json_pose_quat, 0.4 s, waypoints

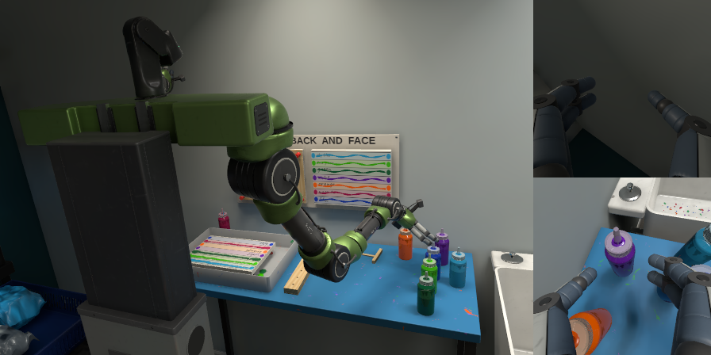R 729 -537 114, 25 -69 -68, -94 -34 0, 64, tips 0 -41 146, 12 40 146, -12 40 146. L 757 465 775, 80 29 53, 50 18 -85, 65, tips 0 41 145, 12 -41 146, -12 -41 146. Base. Camera -678 -573 805, 87 39 -30, 38 -92 -10
{"right": {"position": [0.729, -0.537, 0.114], "rotation": [0.228, 0.751, -0.525, 0.329], "gripper": 0.064, "thumb": [0.000, -0.041, 0.146], "index": [0.012, 0.040, 0.146], "middle": [-0.012, 0.040, 0.146]}, "left": {"position": [0.757, 0.465, 0.775], "rotation": [0.716, -0.396, 0.279, -0.503], "gripper": 0.065, "thumb": [0.000, 0.041, 0.145], "index": [0.012, -0.041, 0.146], "middle": [-0.012, -0.041, 0.146]}, "base": [0.000, 0.000, 0.000]}

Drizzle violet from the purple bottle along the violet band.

{"right": {"position": [0.742, -0.571, 0.080], "index": [0.012, 0.041, 0.146], "middle": [-0.012, 0.039, 0.146]}, "left": {"gripper": 0.066, "thumb": [0.000, 0.042, 0.145]}}
